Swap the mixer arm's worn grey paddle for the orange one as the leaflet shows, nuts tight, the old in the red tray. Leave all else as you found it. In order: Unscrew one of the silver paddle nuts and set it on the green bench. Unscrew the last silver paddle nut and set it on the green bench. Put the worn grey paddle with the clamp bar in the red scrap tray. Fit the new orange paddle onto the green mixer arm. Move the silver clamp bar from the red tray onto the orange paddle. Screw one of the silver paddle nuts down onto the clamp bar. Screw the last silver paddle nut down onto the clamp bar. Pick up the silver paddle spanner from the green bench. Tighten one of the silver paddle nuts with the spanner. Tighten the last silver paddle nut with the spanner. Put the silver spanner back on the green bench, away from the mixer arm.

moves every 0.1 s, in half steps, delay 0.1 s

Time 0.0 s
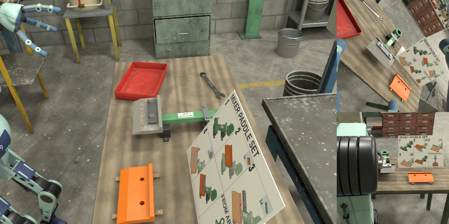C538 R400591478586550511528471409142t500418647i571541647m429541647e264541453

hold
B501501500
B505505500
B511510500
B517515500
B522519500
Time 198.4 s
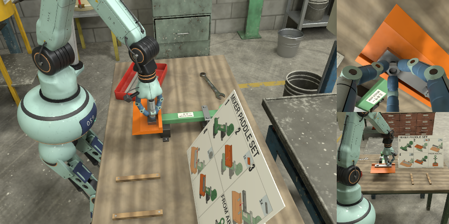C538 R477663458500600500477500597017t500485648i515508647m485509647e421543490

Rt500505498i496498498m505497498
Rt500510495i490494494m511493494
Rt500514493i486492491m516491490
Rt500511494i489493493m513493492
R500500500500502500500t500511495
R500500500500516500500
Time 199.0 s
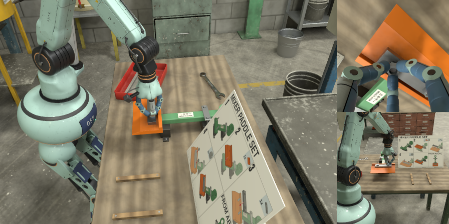C538 R477664458500600500477500597014t500486647i513507646m486508647e421543490

R500498500500534500500m512492494
R498500501501564502500
R498500501501590502500
R500500500500602500500i487494493m512491493
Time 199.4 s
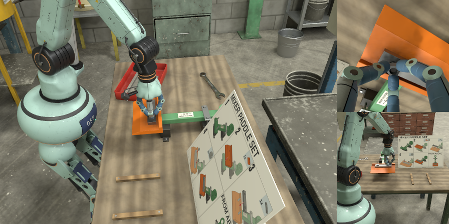C538 R477664458500600500504500600014t500486647i514507646m487509647e422543490

R500500500500604500500t500512494i486493492m514490491
R500500500501604502500t500513493i484492491m515489490
R500500500501604502500t500514493i483491490m516489490
R500498500500606500500
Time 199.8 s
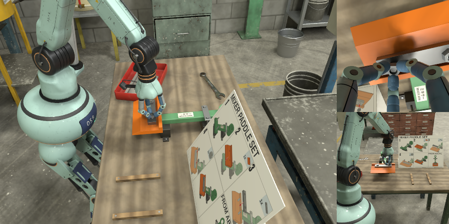C538 R477664458499600500579500562013t500487647i513507646m487508646e422544490

R502498499502604499500
R502500499502604499500
R502500499500606500500
R502498499500606500500
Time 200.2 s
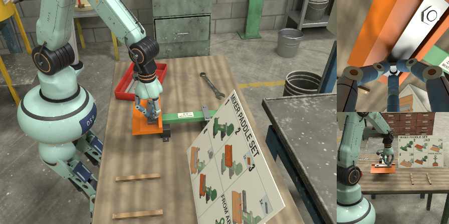C538 R477664458500600500599500489013t500487647i514507646m487508646e422543490

R502498499500606500500
R500500497502606499500i483492490m514488491
R500500497502604499500
R500498497500604500500
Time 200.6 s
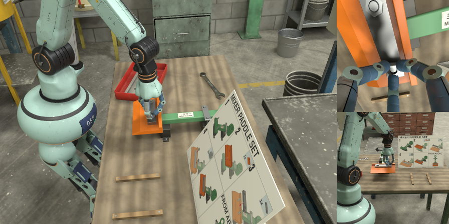C538 R477664458500600500569500427013t500486647i514507646m487508646e422543490

R500500497500604500500
R500500497500604500500
R499498498500606500500
R499500498500606500500
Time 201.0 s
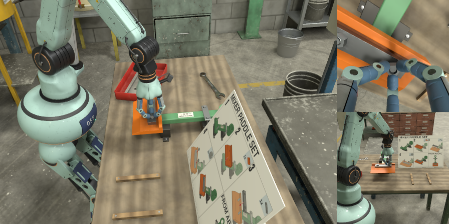C538 R478664458500600500499500400013t500486647i513506646m487507646e422543490

R498500497502606499500
R498498497502606499500
R499500498501606502500
R499500498501604502500
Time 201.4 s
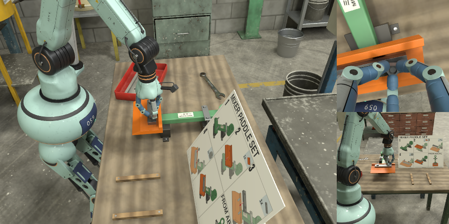C538 R478664458501600500428501431013t500486647i513506646m486507646e421543490

R499498498500604500500
R497498500500606500500
R497500500501596502500
R497500500501560502500
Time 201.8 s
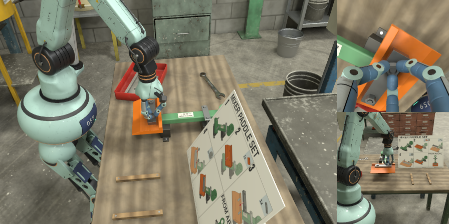C538 R478664458500600500400500502013t500486647i513507646m486507647e422543490

R498498501500522500500
hold
hold
R498500501500496500500t500511495i488494494m512492493
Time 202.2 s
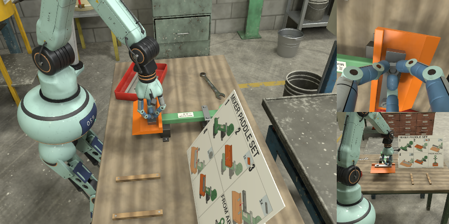C538 R478664458500600500404500529013t500486647i513507646m486507647e422543490

R497500500500490500500t500504498i496498498m504497498
R497498500500480500500t500499500i501500500m499501500
R500500500498464501500t500497500i503501500m498502500
R500500500498436501500t500496500i504502500m496503500
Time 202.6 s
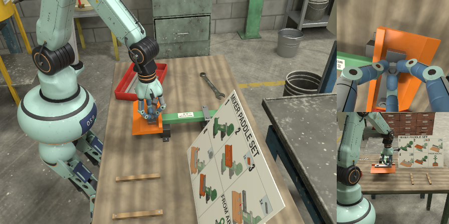C538 R477664458500600500402501521016t500484647i513507646m485507647e421543490

R500500500500410500500t500492499i507504500m495504500
R500500500500398500500m497503500
R500500500500396500500t500497499i502502500
R500500500500398500500
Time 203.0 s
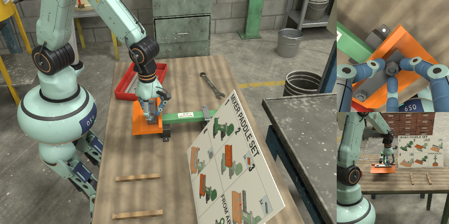C538 R477664458500600500411500453030t500476647i520511646m480511647e422543490

R500500500499396498500t500501500
R500500500499396498500t500501500
R500500500500396500500
R500500500500394500500
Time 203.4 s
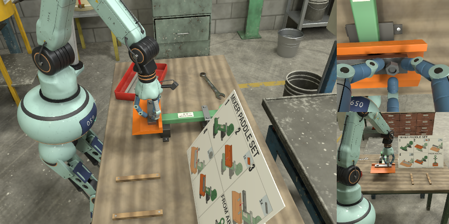C538 R477664458500600500470500405029t500477646i519511646m480511647e422543490

R500500500500396500500
R500500500499398498500
R500500500499396498500
R500500500498396501500
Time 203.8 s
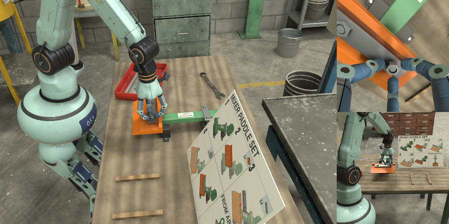C538 R477664458501600500537500407029t500477646i519511646m480511647e422543490

R500500500498396501500
R500500500500396500500
R500500500500396500500
R500500500500396500500
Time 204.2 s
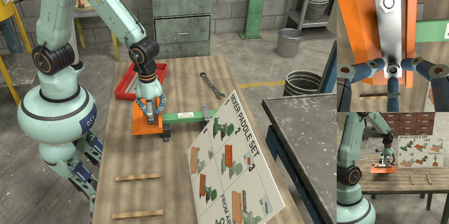C538 R477664458500600500591500459029t500477646i519511646m480511647e422543490

R500500500500398500500
R500500500499396498500
R500500500499394498500
R500500500500396500500
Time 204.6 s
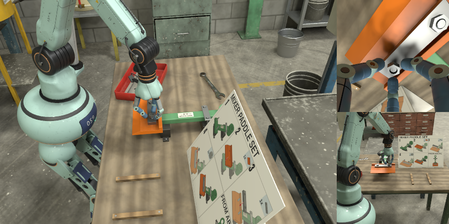C538 R477664458500600500594500535029t500477646i519511646m480511647e422543490

R500500500498398501500
R500500500497396500500
R500500500499396498500
R500500500500396500500
